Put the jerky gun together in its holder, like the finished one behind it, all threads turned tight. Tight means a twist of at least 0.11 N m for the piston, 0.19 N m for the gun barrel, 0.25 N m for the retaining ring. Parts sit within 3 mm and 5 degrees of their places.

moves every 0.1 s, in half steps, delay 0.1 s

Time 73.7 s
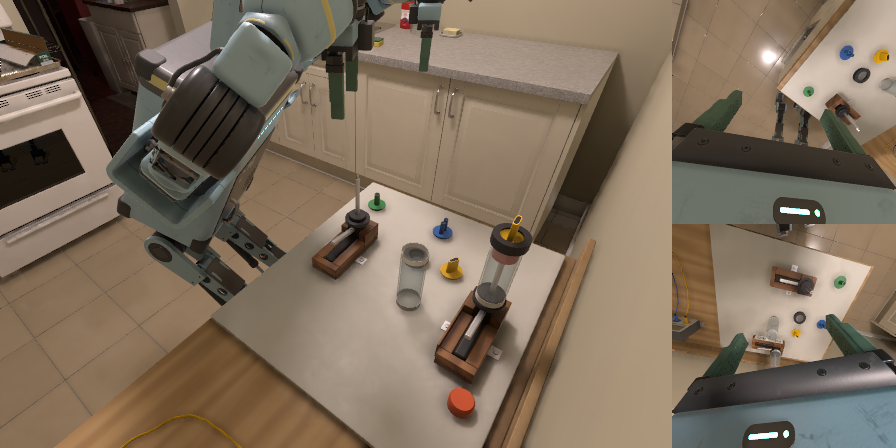C539 R500558407501600499520500598110e462540351 L549567491500600500481500402110e514548549

hold
hold
hold
R522502460501512502460e484500488
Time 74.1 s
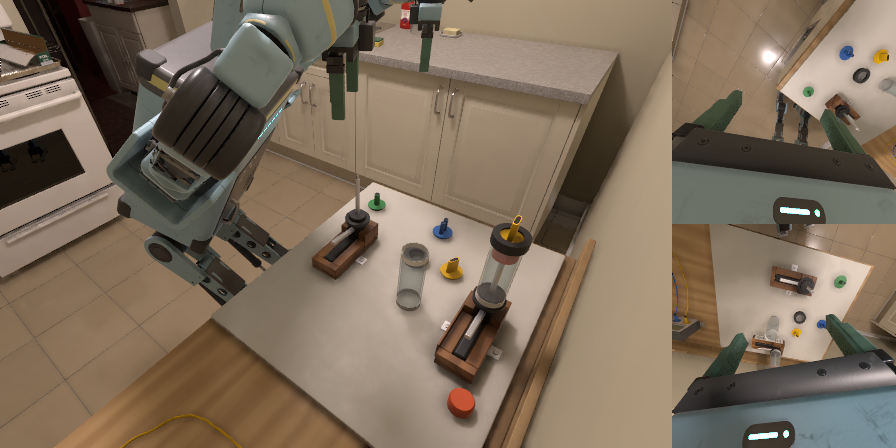C539 R500558407501600500520500598110e462540351 L549568491500600500481500402110e514548549

R546506420501522502460e472502477
R555510401502526499467e474506474
R553514403500526500500e481510478
R552518408500526500500e491514482
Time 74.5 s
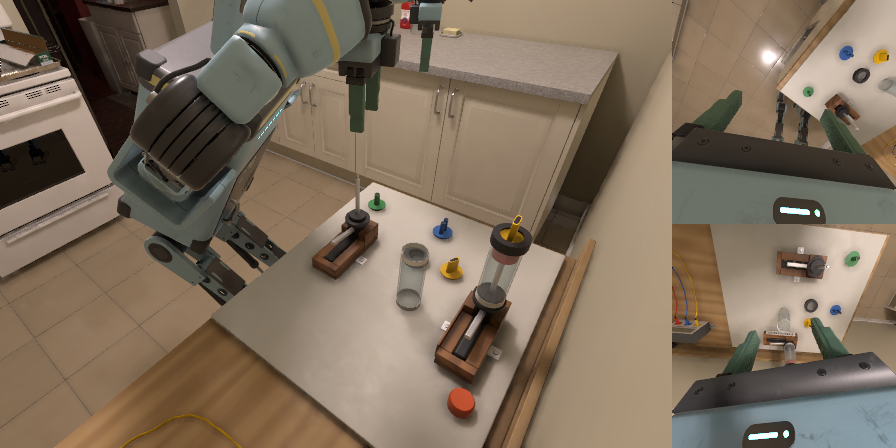C539 R509559391500600501535500594068e458541347 L549567491500600500481500402110e514548549

R552524408498526501500e497518484
R552532408498528501500e502522487
R553538410500528500500e505524488
R552544412499526498500
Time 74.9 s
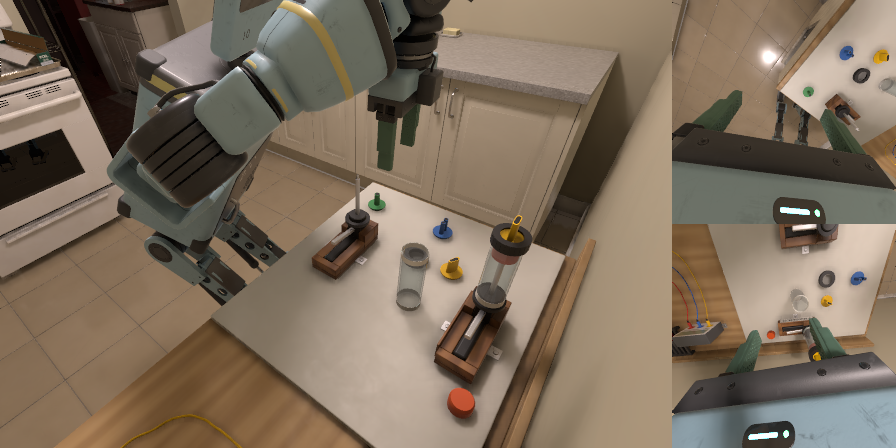C539 R520565371499600501553500585068e457545344 L549568491500600500481500402110e514548549

R548552415498526499500
R546562420498528499500
R543566425498528501500
R540574428500526500500
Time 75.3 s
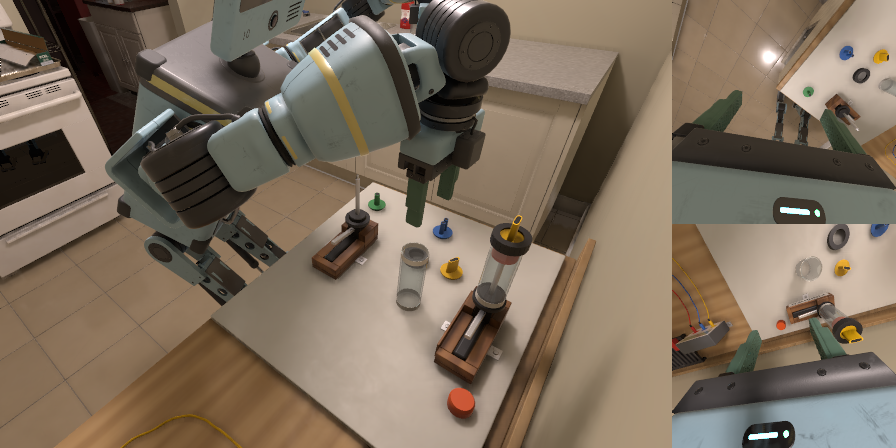C539 R529575355500600500567500574068e459551341 L549567491500600500481500402110e514548549

R537580435499526498500
R535586440498526499500
R531590447498526501500e513532496
R526596453500528500500
